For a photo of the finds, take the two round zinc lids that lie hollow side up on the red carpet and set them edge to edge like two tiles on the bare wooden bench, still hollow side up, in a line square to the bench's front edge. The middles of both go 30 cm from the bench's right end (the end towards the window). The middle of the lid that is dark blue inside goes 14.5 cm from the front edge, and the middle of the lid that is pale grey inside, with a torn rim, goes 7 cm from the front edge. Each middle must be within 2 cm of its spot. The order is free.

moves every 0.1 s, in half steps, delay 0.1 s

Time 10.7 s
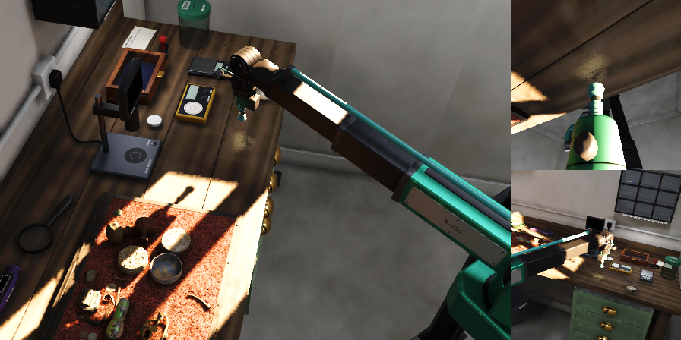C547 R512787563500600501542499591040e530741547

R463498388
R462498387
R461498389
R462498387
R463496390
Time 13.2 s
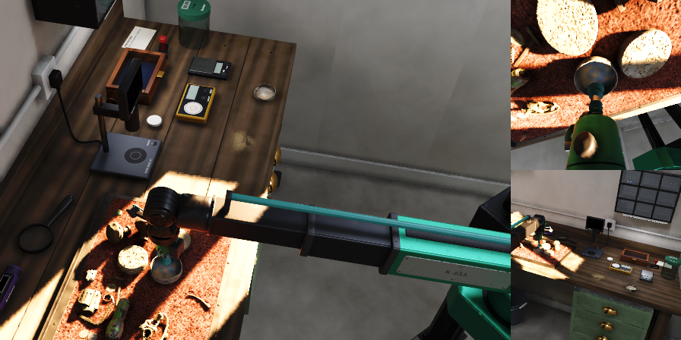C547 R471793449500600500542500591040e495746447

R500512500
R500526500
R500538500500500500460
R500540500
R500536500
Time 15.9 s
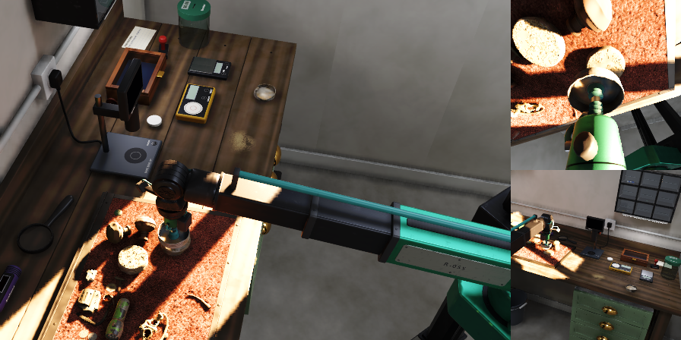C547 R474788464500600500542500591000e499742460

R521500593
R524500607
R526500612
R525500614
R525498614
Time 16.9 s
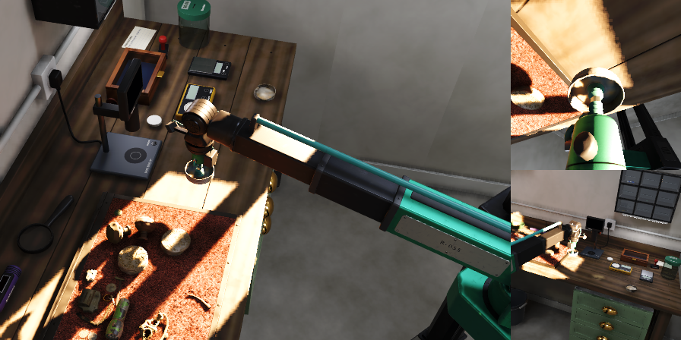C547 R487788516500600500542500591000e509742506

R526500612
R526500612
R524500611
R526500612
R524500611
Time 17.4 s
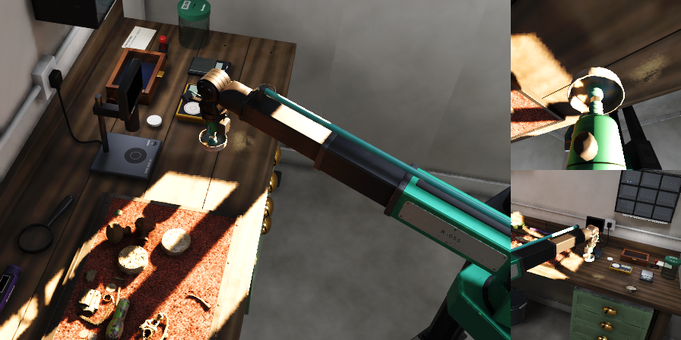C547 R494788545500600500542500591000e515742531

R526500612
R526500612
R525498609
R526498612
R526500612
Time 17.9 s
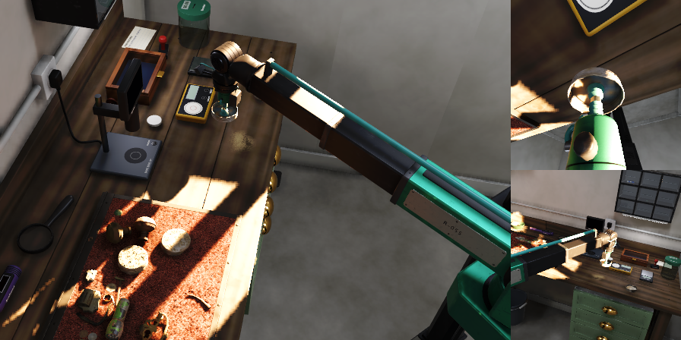C547 R501788574500600500542500591000e520742558

R525500614
R525502609
R525508609
R525518609
R522540595
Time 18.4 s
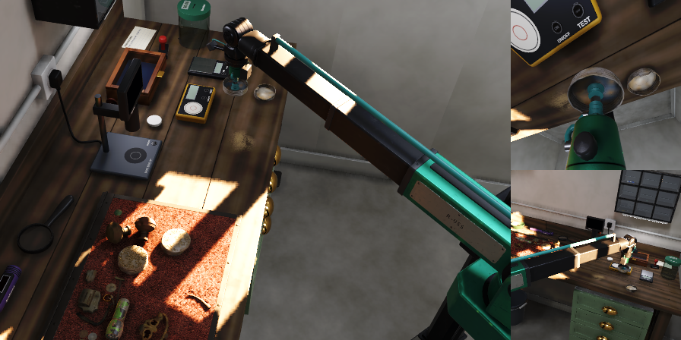C547 R508789602500600500542500591000e525743584

R517560576
R511570543
R502566516
R500548500
R501532498
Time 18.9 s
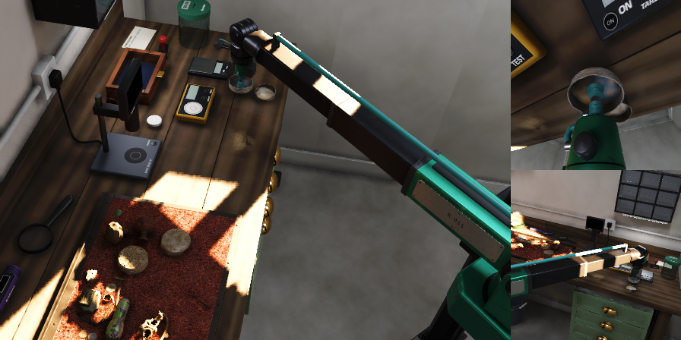C547 R512803618500600500542500591000e528755599

hold
R500506500
hold
hold
R500506500500500500530
hold
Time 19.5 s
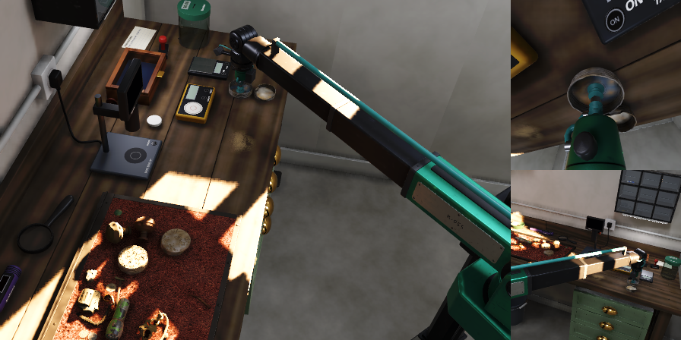C547 R512806618500600500542500591000e528758599

hold
hold
hold
hold
R500498500
R500492500
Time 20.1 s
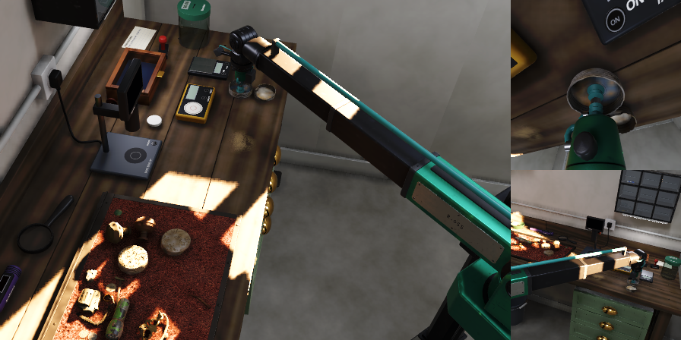C547 R512807618500600500542500591040e528759599

R500476500
R500454500
R505430498
R518414492
R536412486
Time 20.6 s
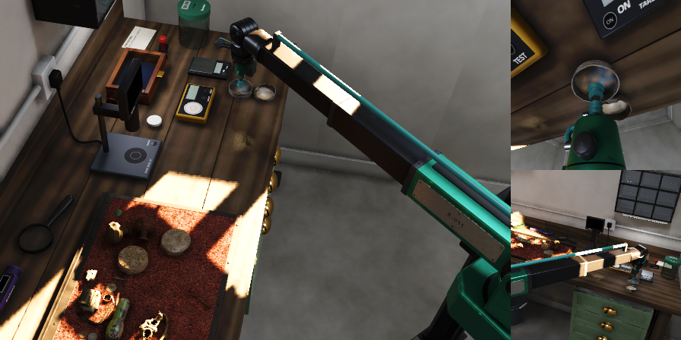C547 R512798618500600500542500591040e528751599

R553416481
R561428477
R558448480
R543464485
R525480491
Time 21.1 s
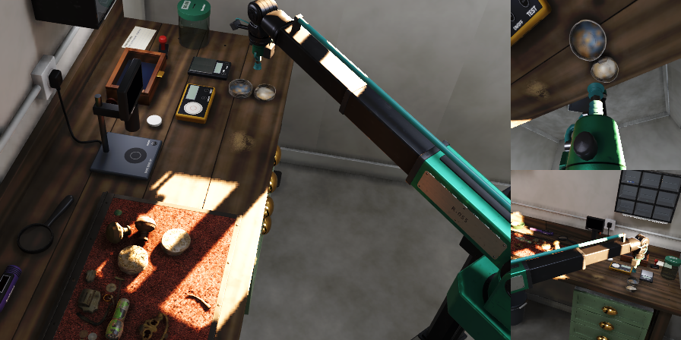C547 R524779614500600500542500591040e540733594

R510490496
hold
hold
hold
hold
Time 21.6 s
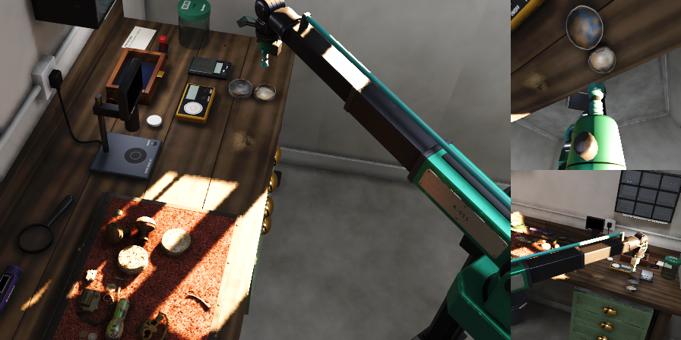C547 R528776612500600500542500591040e543731593

hold
hold
hold
hold
hold
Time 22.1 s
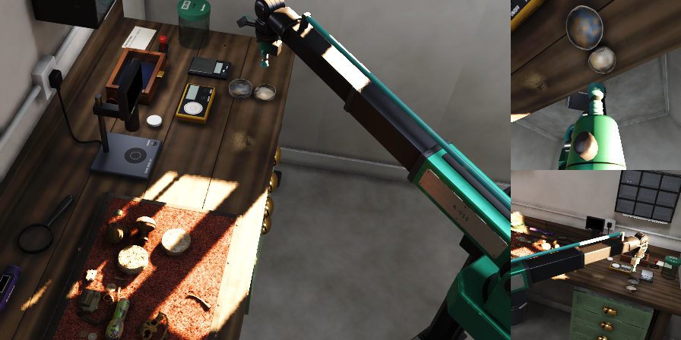C547 R528776612500600500542500591040e543731593

done
